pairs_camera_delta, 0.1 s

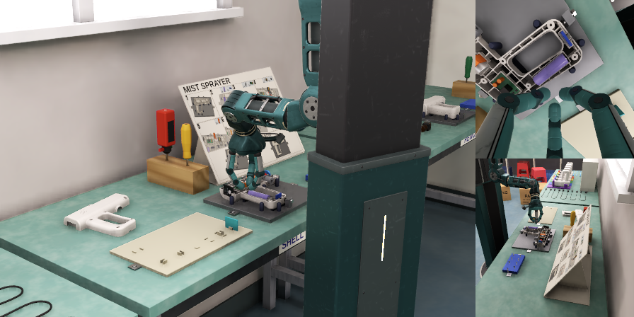R 27 67 1746, 2 94 33, -31 32 -90, 16, tips 0 -16 153, 14 8 152, -14 8 152. Base. Camera 674, 0 -95 -30

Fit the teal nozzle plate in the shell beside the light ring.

position x=-19 y=+19 z=-57 rotation rx=-0.9 ry=-14.4 rz=-4.3 grip=+1 thumb thumb_x=+0 thumb_y=+0 thumb_z=-1 index index_x=+0 index_y=+0 index_z=+0 middle middle_x=+0 middle_y=+0 middle_z=+0 | base forward=+0 left=+0 turn_left=+0.0
